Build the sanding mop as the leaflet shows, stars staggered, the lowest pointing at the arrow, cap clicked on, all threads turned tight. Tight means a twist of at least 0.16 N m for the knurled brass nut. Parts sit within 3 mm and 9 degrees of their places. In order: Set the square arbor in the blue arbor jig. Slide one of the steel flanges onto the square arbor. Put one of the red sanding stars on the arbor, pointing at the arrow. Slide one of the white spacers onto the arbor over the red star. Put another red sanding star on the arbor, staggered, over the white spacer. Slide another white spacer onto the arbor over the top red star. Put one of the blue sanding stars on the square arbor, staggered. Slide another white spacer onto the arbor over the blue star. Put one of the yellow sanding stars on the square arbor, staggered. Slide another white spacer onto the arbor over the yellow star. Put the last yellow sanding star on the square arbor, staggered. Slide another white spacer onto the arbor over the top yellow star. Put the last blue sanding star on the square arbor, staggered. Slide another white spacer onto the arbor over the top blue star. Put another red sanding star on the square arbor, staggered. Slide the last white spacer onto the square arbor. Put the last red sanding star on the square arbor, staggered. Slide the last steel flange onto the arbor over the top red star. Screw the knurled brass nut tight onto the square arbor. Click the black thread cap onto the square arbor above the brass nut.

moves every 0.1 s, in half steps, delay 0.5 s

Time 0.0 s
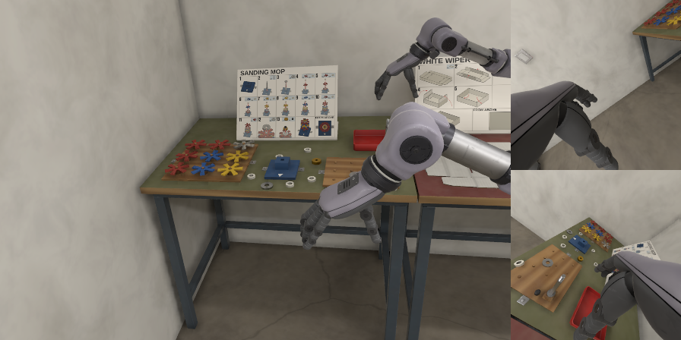C529 R602623581500600500402500521096t515488623i526605624m505606625r484606622l460602603e701606571 L523620396500600500598500479096t515512623i526395624m505394625r484394622l460398603e622600389

hold
Rm500498500
Rm500481499r501490501l500498501
Rm500456485r504458494l505476507
Rm500445462r505437467l511447495
Ri500499500m500459456r503449447l512440467
Rm500483469r501478457l507462454
Rr500496479l501490466
Ri500501500m500499494r500499493l499502485
Ri500499501m500500496r500500495l500501494
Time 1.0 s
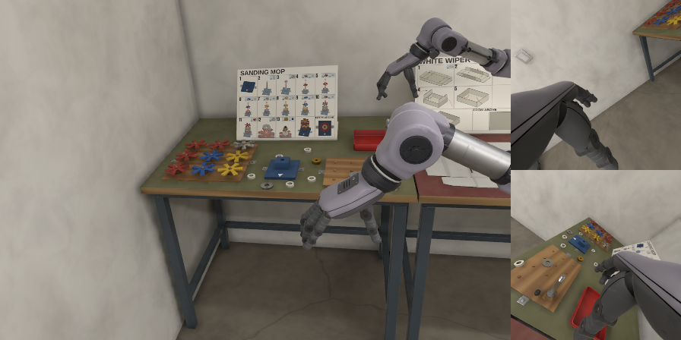C529 R602623581500600500402500521086t515488623i526605624m505572617r487577620l464587609e701606571 L523620396500600500598500479096t515512623i526395624m505394625r484394622l460398603e622600389

R506502493496496500500t500503501i499492501m500500497r500501497
R514504483489492500500t500507501i499488501
R525508467480482498500t500510501i499488500l500500499
R536512452470474496500t500511501i499490500
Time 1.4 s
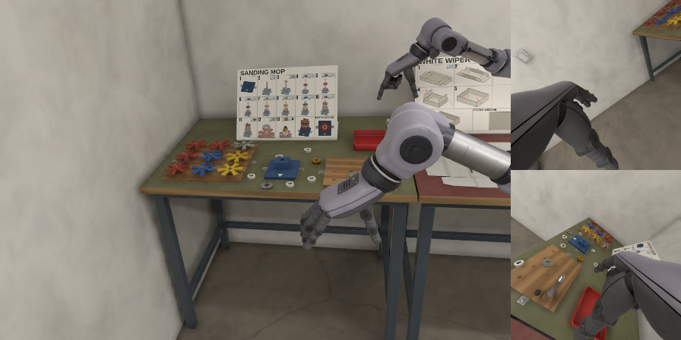C529 R602623581500600500402500521071t515488623i526604625m505544578r489539570l473537564e701606571 L523620396500600500598500479096t515512623i526395624m505394625r484394622l460398603e622600389

R542514441463468494500t500510500i499490500
R545516437460466493500t500511500i499489500
R539514444464470492500t500511500i499489500
R527510460473478494500t500511500i499489500
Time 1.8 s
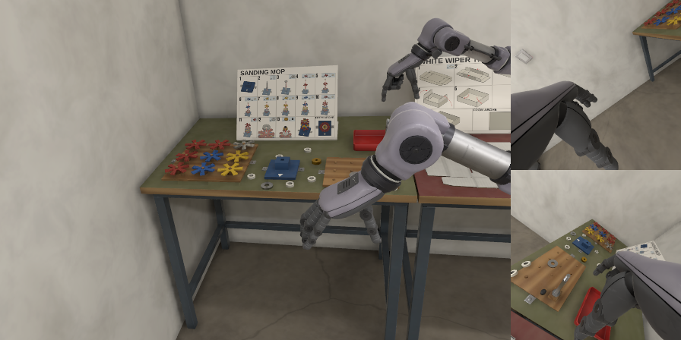C529 R604624578500600495402501517061t515493624i525594626m505544575r489540566l473537560e704604573 L523620396500600500598500479096t515512623i526395624m505394625r484394622l460398603e622600389

R514506477483486496500t500510500i499489500
R506502489t500509500i500495500
R501500497t500508500i500496500
Rt500498500i500498500
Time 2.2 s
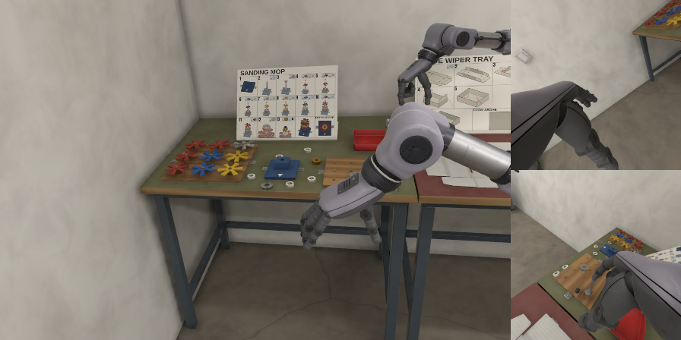C529 R613627565509595472400507494041t515506625i524581626m505544575r489540566l473538560e714589588 L523620396500600500598500479096t515512623i526395624m505394625r484394622l460398603e622600389

R500500500t500506499i499489498m500500498r500500498l500500499
Rt500502500i500499500m500500499r500501500l500499500
Rt500505500i500502500l500500501 B502502498
Rm500500501r500500501l500500501 B507507491
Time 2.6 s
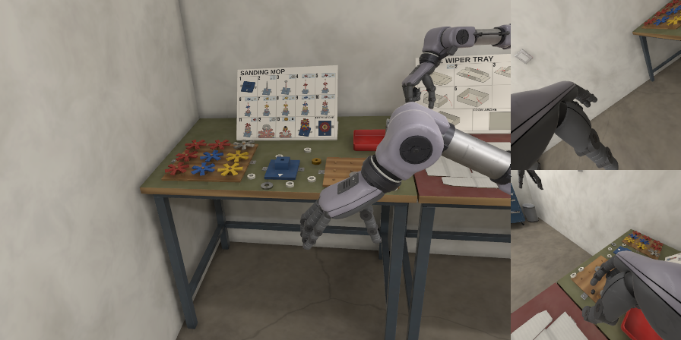C529 R616628561514592463402509485024t515518625i523570626m505544575r489540566l473538560e715584591 L523620396500600500598500479096t515512623i526395624m505394625r484394622l460398603e622600389

B515513482
B523520472
B531526463
B538531456
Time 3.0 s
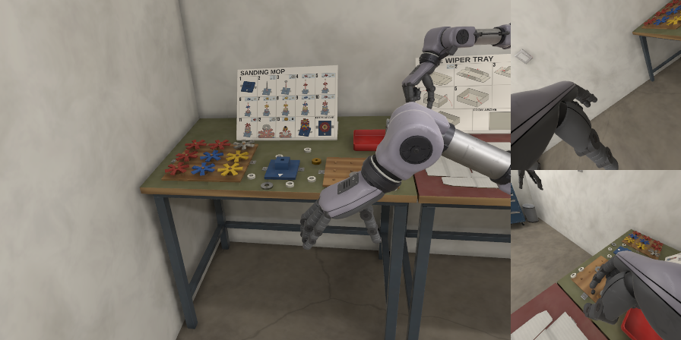C529 R616628561514592463402509485017t515522624i522565625m505544573r489540566l473537559e715584592 L523620396500600500598500479096t515512623i526395624m505394625r484394622l460398603e622600389

B544536449
B549540443
B551542439
B555544435
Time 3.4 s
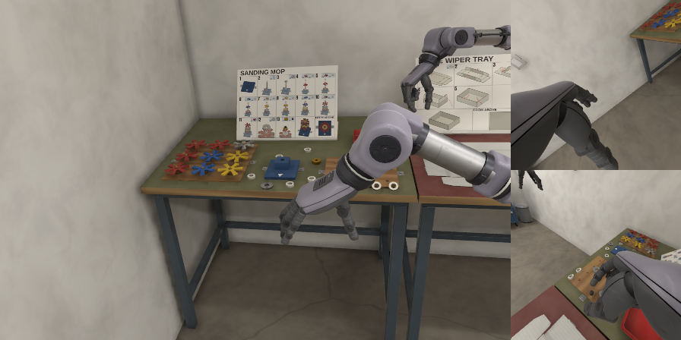C529 R614628561511592463401509491017t515524625i522568625m505544574r489540566l473537560e714584587 L511620402500600500596500473096t515512623i526395624m505394625r484394622l460398603e613601389

B556546433
B556546434
B554544436
B554543437
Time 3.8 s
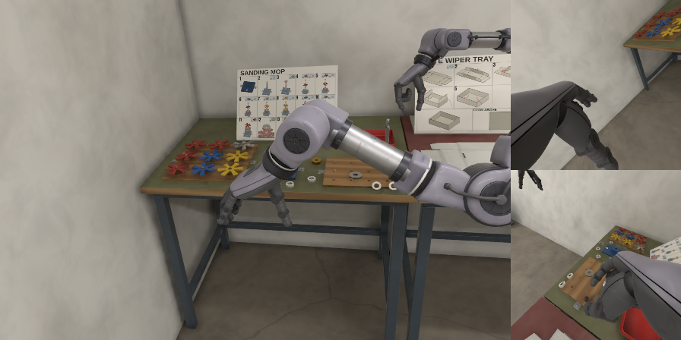C529 R607628561506592461401508506017t515524625i522568625m505544574r489540566l473537560e711583573 L482620419500600500591500459096t515512623i526395624m505394625r484394622l460398603e582600391

B550540441
B545536448
B539532454
B532528461
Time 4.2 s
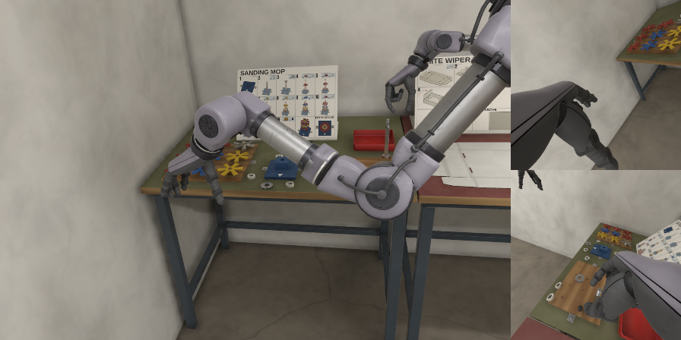C529 R599628562498592461403508524017t515524625i522568625m505544574r489540566l473537560e703583555 L450620446500600500582500443096t515512623i526395624m505394625r484394622l460398603e543600400

B524522470
B518515478
B510508488
hold
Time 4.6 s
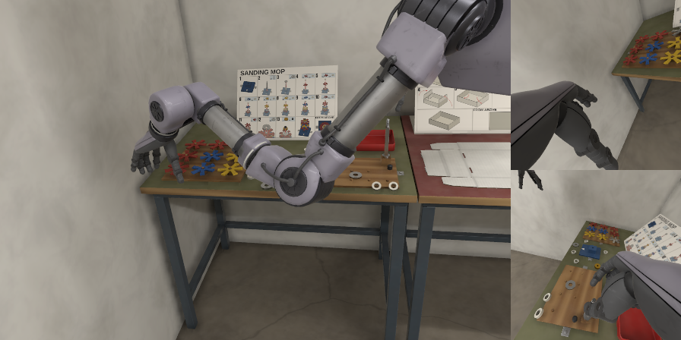C529 R592628565492592462409508540017t515524625i522568625m505544574r489540566l473537560e694583540 L426620475500600500572500430096t515512623i526395624m505394625r484394622l460398603e510600415

hold
hold
hold
hold
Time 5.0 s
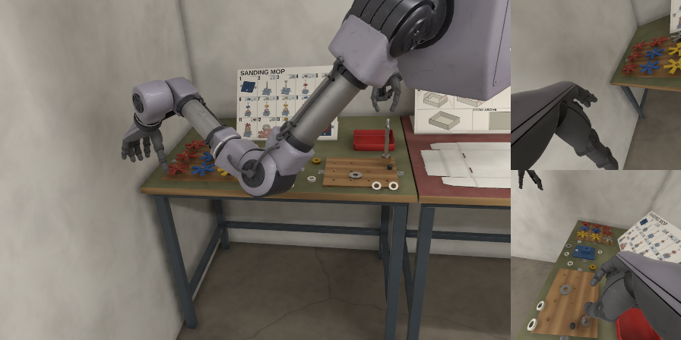C529 R589628567489592462412508547017t515524625i522568625m505544574r489540566l473537560e687584533 L416620490500600500566500425096t515512623i526395624m505394625r484394622l460398603e492600425

hold
hold
R509518501
R516538500500502500500
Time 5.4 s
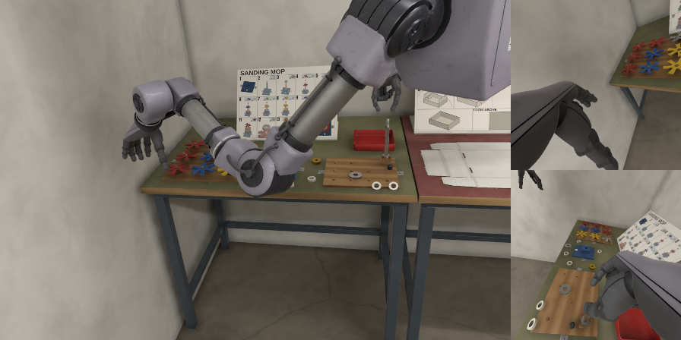C529 R589628567489592462412509547017t515524625i522568625m505544574r489540566l473537560e687584532 L416620491500600500565500424096t515512623i526395624m505394625r484394622l460398603e491601426

R519558499
R513566501
R507570500
R502566501
R502566501
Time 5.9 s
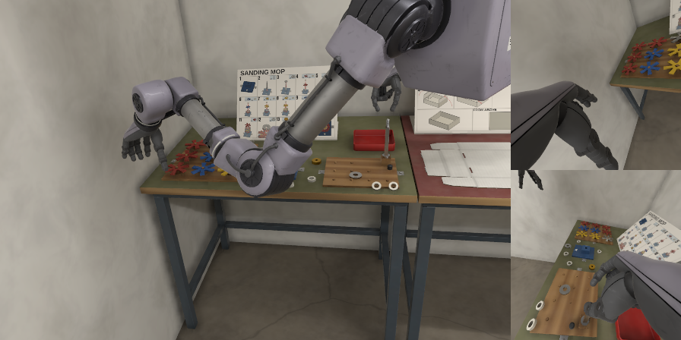C529 R590629567489592463412508547017t515524625i522568625m505544574r489540566l473537560e687584532 L416620491500600500565500424096t515512623i526395624m505394625r484394622l460398603e491600426

R500560500
R500548500
R500534500
R500516500
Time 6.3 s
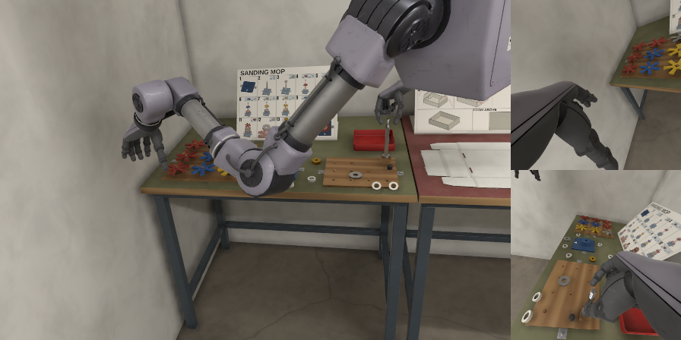C529 R592641567488592462413508548017t515524625i522568625m505544574r489540566l473537560e684592524 L416620491500600500565500424096t515512623i526395624m505394625r484394622l460398603e491600426

hold
R500500500
hold
Rt500503500i500499500
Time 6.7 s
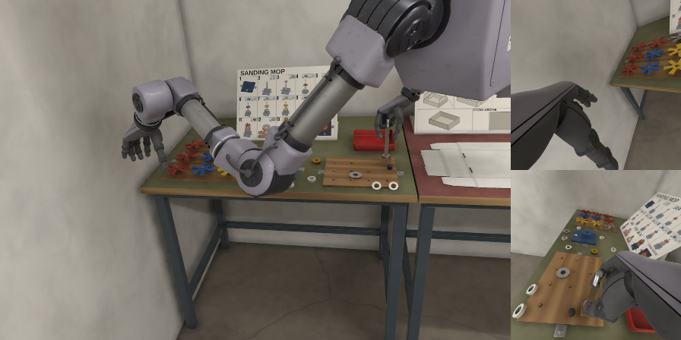C529 R592654567488592462413509548017t515524625i522568625m505544574r489540566l473537560e677601517 L416620491500600500565500424096t515512623i526395624m505394625r484394622l460398603e491601426

Rt500506500i500496500
hold
Rt500505500i500496500
Rt500505500i500496500
Ri500496500
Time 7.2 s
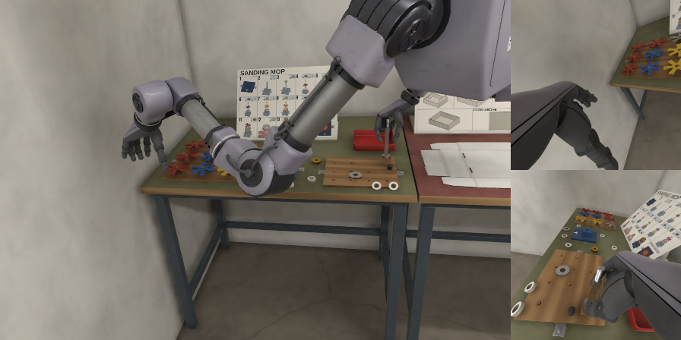C529 R592656567489592463413509548017t515524625i522568625m505544574r489540566l473537560e676602516 L416620491500600500565500424096t515512623i526395624m505394625r484394622l460398603e491600426

Rt500505500i500495500
Rt500505500i500495500
Rt500505500i500495500
Rt500501500i500499500
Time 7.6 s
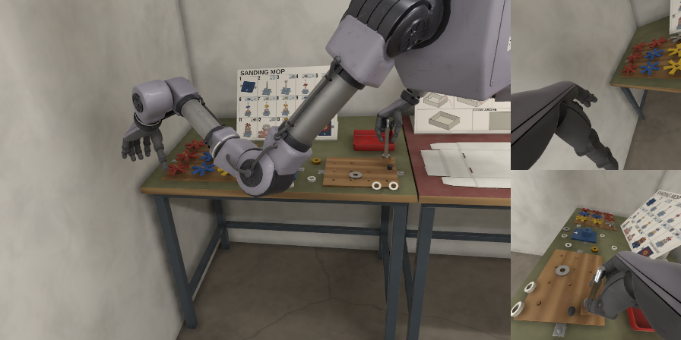C529 R592656567489592463413509548009t515530625i522564625m505544574r489540566l473537560e676602516 L416620491500600500565500424096t515512623i526395624m505394625r484394622l460398603e491600426

Rt500506498i499494498m500500499r500500499l500500499
Rt501510496i499490496m500500497r500500497l500500497
R500498500t501513495i499487495
R500488500m500500497r500500497l500500497
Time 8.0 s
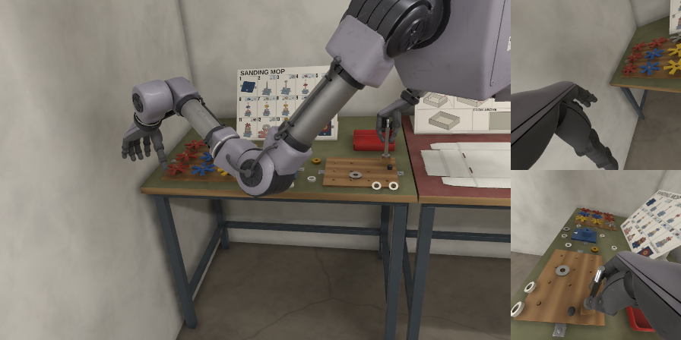C529 R592656567488592463413508548001t515535625i522560626m505544574r489540566l473537560e676602516 L416620491500600500565500424096t515512623i526395624m505394625r484394622l460398603e491600426

R500474500t503513496i499487495m500500497r500500497l500500498
R500460500m500500497r500500497l500500498
R499450502m500500497r500500497l500500498
R485458503
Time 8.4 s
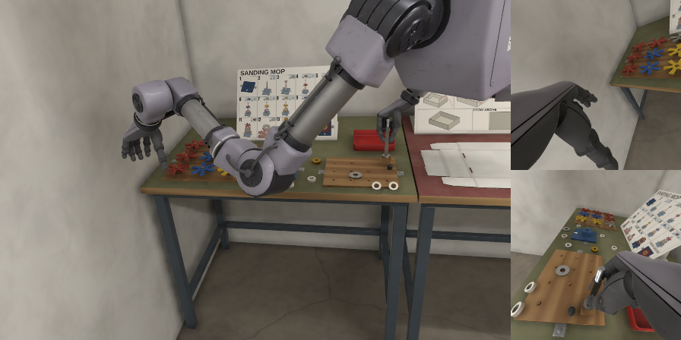C529 R592656567489592463413509548000t515537624i521558626m505544572r489540564l473537558e676602516 L416620491500600500565500424096t515512623i526395624m505394625r484394622l460398603e491600426

R466472503m500500497r500501497l500501498
R433484508
R406490511t504512496m500500497r500501498l500501498
R382490513
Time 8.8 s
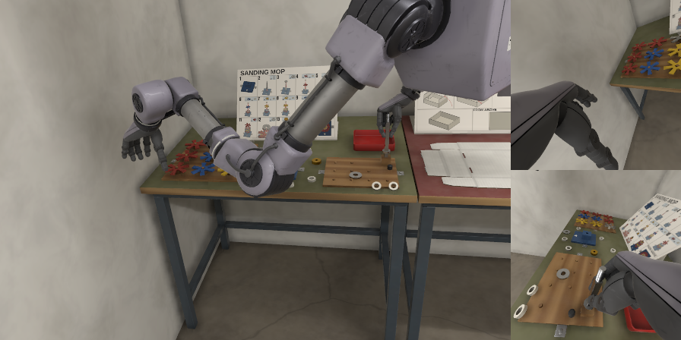C529 R592650567489592463413509548000t514538624i521558626m505544569r489540561l473537555e678599518 L416620491500600500565500424096t515512623i526395624m505394625r484394622l460398603e491600426

R373490512500500500500m500501498r500501499l500501498
R372488514
R370490513
R370490513
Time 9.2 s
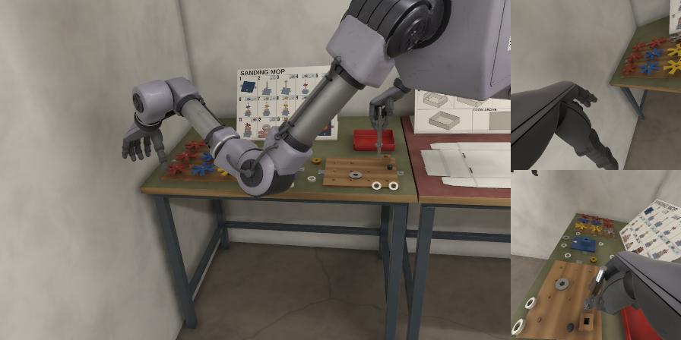C529 R584645568488592463413509548000t514538624i521558626m505544565r488541558l473538553e672603519 L416620491500600500565500424096t515512623i526395624m505394625r484394622l460398603e491600426

R370490513
R372488514
R372488514
R372490514
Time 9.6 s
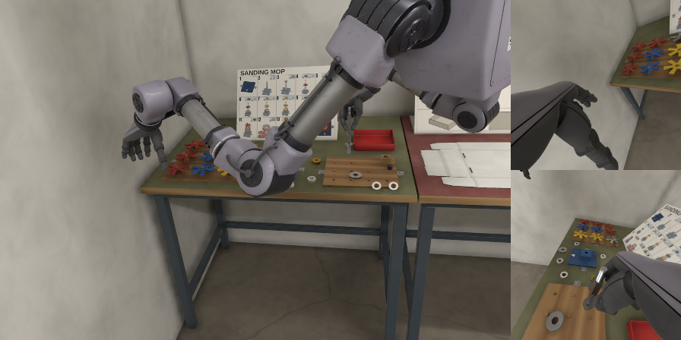C529 R558643571488592462413508548000t514537624i521558626m505545563r488542556l472539551e636616515 L416620491500600500565500424096t515512623i526395624m505394625r484394622l460398603e491601426

R377492513
R396496512
R418500510
R449514508
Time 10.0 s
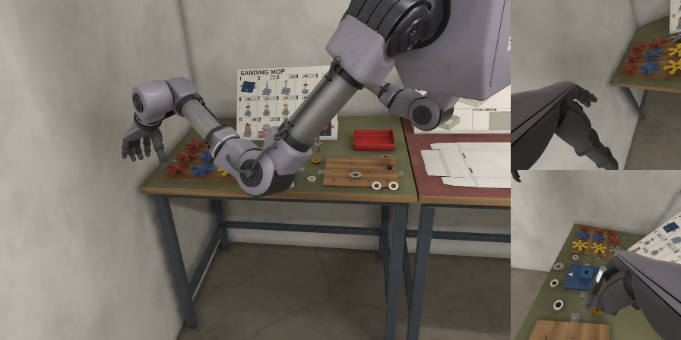C529 R532641573489592462412509548000t514537624i521558626m505545563r488542556l472539551e605613515 L416620491500600500565500424096t515512623i526395624m505394625r484394622l460398603e491601426

R475526504t505512496i499486495r500501499l500501500
R494524503
hold
hold
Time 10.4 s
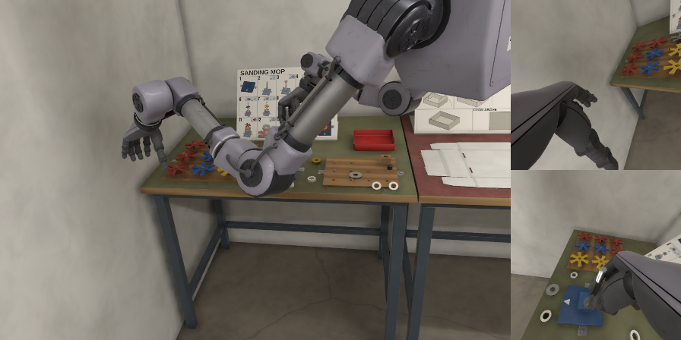C529 R508640575489592462412509547000t514537624i521558626m505545563r488542556l472539551e585603519 L416620491500600500565500424096t515512623i526395624m505394625r484394622l460398603e491601426

hold
hold
hold
R503510499505502503500
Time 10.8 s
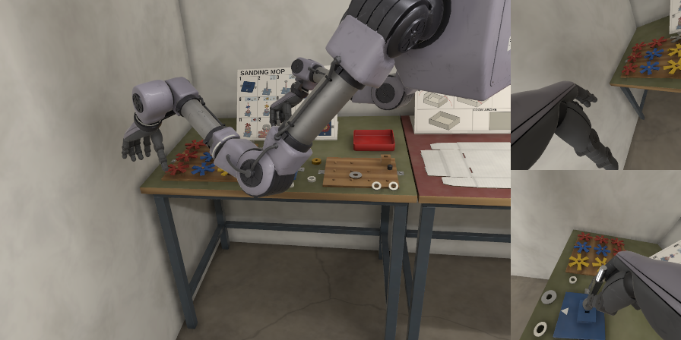C529 R503644576489592462413509548000t515537624i521558626m505545563r488543556l472540551e580599521 L416620491500600500565500424096t515512623i526395624m505394625r484394622l460398603e491601426

R505518499509504508500
R505520496
R501514498
R499512502
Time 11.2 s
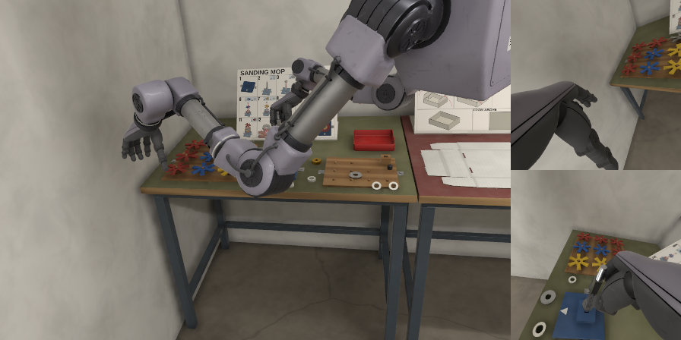C529 R503644576488592462413509548000t516537624i521558626m505545563r488543555l472540551e581599521 L416620491500600500565500424096t515512623i526395624m505394625r484394622l460398603e491600426

R499512502
R501510498
R500504500
hold
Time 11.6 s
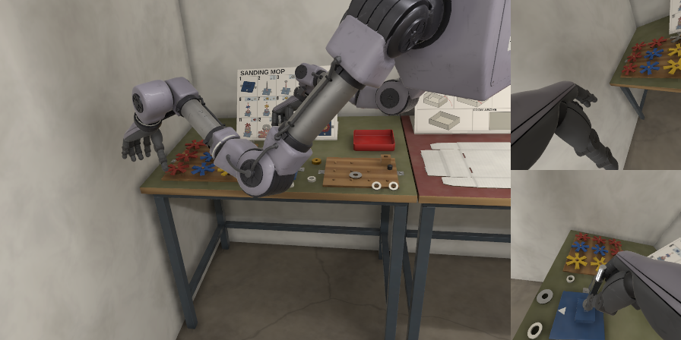C529 R504647576485593467413504550000t516537624i521558626m505545563r488543555l472540551e583601518 L416620491500600500565500424096t515512623i526395624m505394625r484394622l460398603e491600426

hold
R500508500
R500518500
R500524500
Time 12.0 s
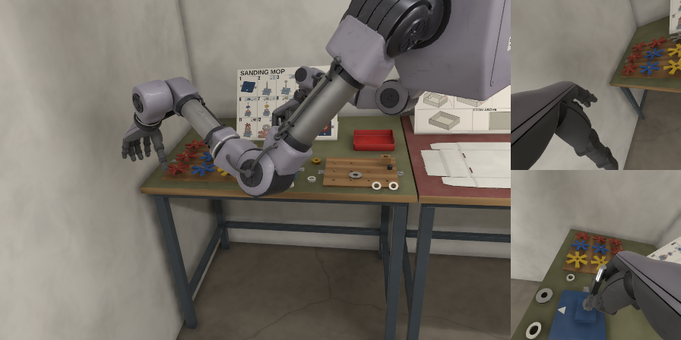C529 R504649576485593466413504550000t516537624i521558626m505545563r488543555l472540551e583601519 L416620491500600500565500424096t515512623i526395624m505394625r484394622l460398603e491600426

R502522501
R501514503
hold
hold
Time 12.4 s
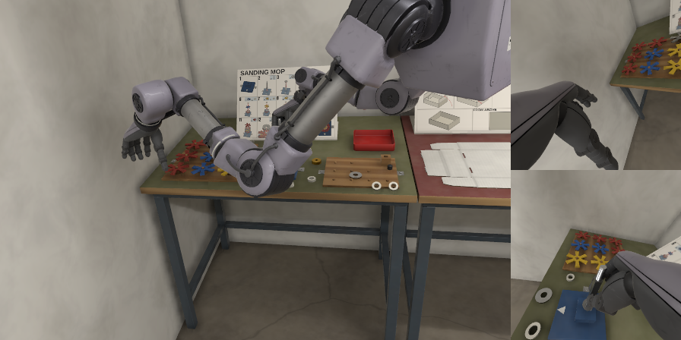C529 R503651576485593467413504550000t516537624i521558626m505545563r488543555l472540551e583601519 L416620491500600500565500424096t515512623i526395624m505394625r484394622l460398603e491600426

Rt502512496i499486494
hold
Lm500507500r500502500
R498498499 Lm500533494r502520501l502508504
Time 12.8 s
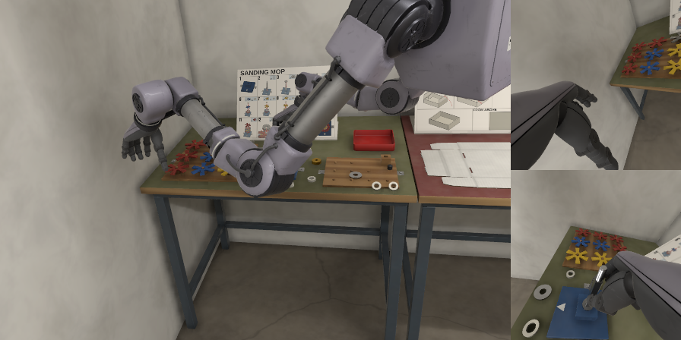C529 R504655576485593466413504550000t516537624i521558626m505545563r488543555l472540551e583601519 L416620491500600500565500424096t515512623i526395624m505394625r484394622l460398603e491600426

Lm500555473r504552487l508536505
Li500501500m500550457r505562457l512560485
Lm500527461r503541447l510553457
Lr500513461l505526455
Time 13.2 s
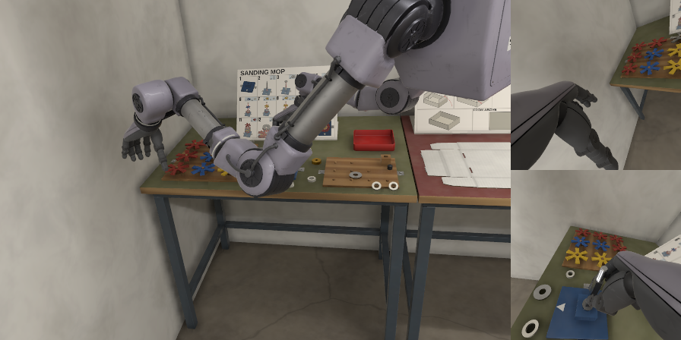C529 R504655576485593467413504550000t515537624i521557625m505545563r488543555l472540551e583601519 L416620491500600500565500424096t515512623i526395624m505394625r484394622l460398603e491600426

Lm500502493
Lm500501495r500500495l500499491
Rt503510497i499490496 L503502499t500499500i499506501l500499496
Rt501503499i500497499 L514508492501496498500t500495501i499509501m500500497
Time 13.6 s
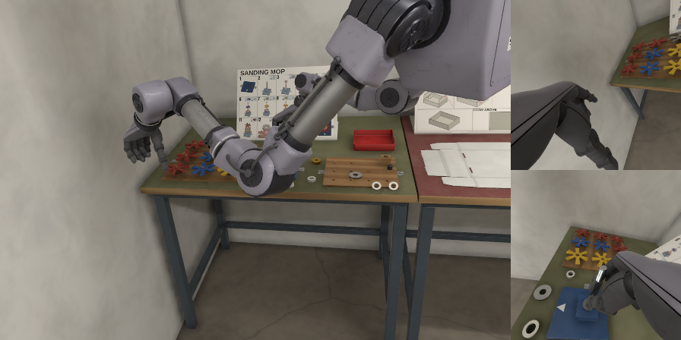C529 R503655576485593466413504550000t515537624i521557625m505545563r488543555l472540551e583601519 L416620491500600500565500424073t515512623i526396625m505453591r489456594l471450599e491600426

R500498500t500499500i500501500 L531520483503492495500t500492501i499511501
L553536468505488491500t500490501i499510499
Rt500499500 L573548457508484491500t500490501i499511494
R502498501t500499500i500500499 L587556449510482490500t500490496i499511489
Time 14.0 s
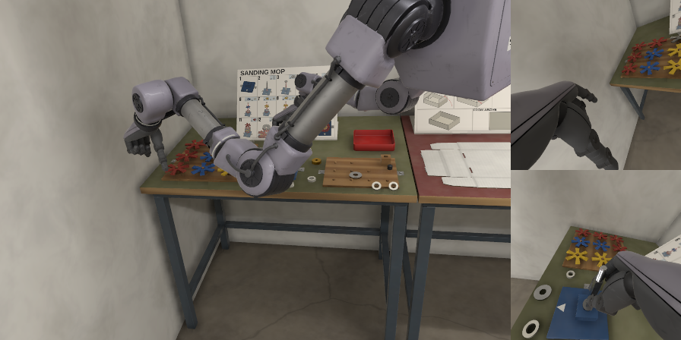C529 R503655576485593466413504550000t515537624i521557625m505545563r488543555l472540551e583601519 L416620491500600500565500424071t515512623i526396625m505457576r489460567l473463561e491600426

R502498504t500497500i500503500 L593560447511482488500t500489491i499510486
R504496521t500493500i500507500m500499503r500499503l500499502 L593560447511482488500t500489486i500503493
R508494539t500490500i501510500m500499507r500497506l500499504 L593560447511480488500t500491487i500503495
R511486553m500498507r500497507l500499504 L592560449511480488500t500496500i500505498m500500499r500500499l500500499
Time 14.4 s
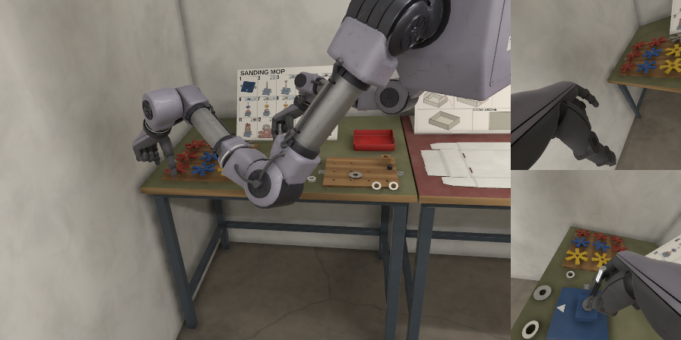C529 R503654576485593466413503550002t515535624i522560626m505545563r488543555l472540551e583601519 L424625487503600503570500429054t515502624i524410625m505456575r489460566l473462560e495604419

R513480554t500495500i500504500m500500506r500499506l500499505 L594562445511480488500t500501500i500501498m500500499r500499500l500501500
R509484533m500500504r500500504l500499504 L594560445511480488500t500500498i500500499r500499500
R503494511m500500503r500500503l500499504 L591558446512480491500t501493495i500504499m500500499r500500499l500500499
Rm500500502l500499502 L594560445514480492500t500500498i500500501m500500501r500501500l500499500
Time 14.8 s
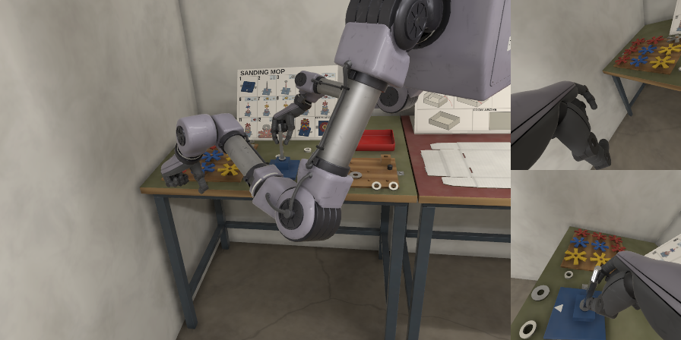C529 R504654579485593466413504550009t515530624i522564626m505544565r488542557l472540552e583601521 L443637476510599511579499439034t515488613i524421612m505456575r489460566l473462560e509609398

L594560445514482492500t500500499i500500501m500500501
L590558448514482492500i500497500r500500501l500500501
L585556452511482493500
L566542462510486494500
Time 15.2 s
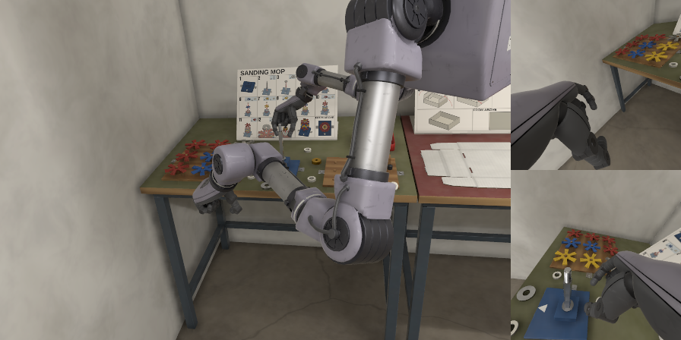C529 R506651587485593466413504550018t514524624i523570625m505543573r489540564l473538558e584597529 L463649465515597522587498451030t515485610i524424609m505456574r489459566l473463560e526608381

L544528475506492497500
L521514487
hold
hold
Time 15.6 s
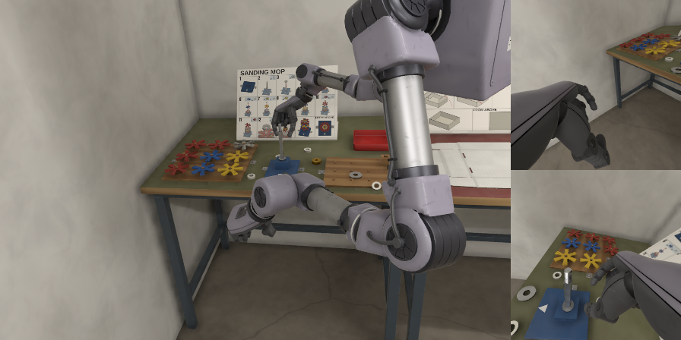C529 R506651587485593466413504550018t514524624i523570625m505543574r489540566l473538559e584597529 L482661455516593533593497463029t516484609i524424610m505456574r489460566l473462560e549604371

hold
hold
B501501494
B504503484
